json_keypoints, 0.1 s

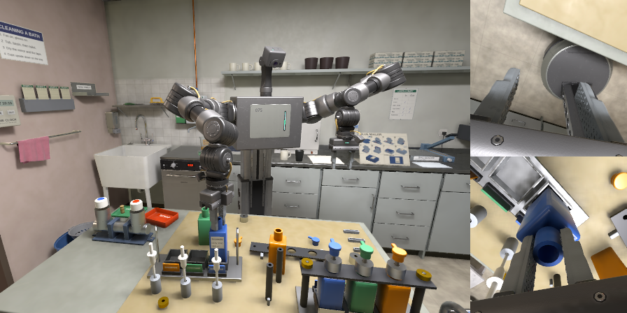R 613 -332 173, 0 0 -100, -70 71 0, 26. L 399 237 261, 0 0 -100, -18 -98 0, 60. Base. Camera 1252 -407 553, -95 19 -25, 20 98 0
{"right": {"points": [613.1, -332.7, 292.7, 629.6, -348.7, 172.6, 597.1, -315.9, 172.7]}, "left": {"points": [399.1, 237.2, 381.0, 391.8, 197.6, 261.1, 406.4, 276.3, 260.9]}, "base": [0.0, 0.0, 0.000]}

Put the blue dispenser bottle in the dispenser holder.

{"right": {"points": [613.4, -332.9, 280.5, 627.1, -346.1, 160.4, 599.9, -318.6, 160.5]}, "left": {"points": [398.5, 236.3, 381.5, 391.2, 196.8, 261.5, 405.8, 275.6, 261.4]}, "base": [-0.1, 0.0, 0.000]}
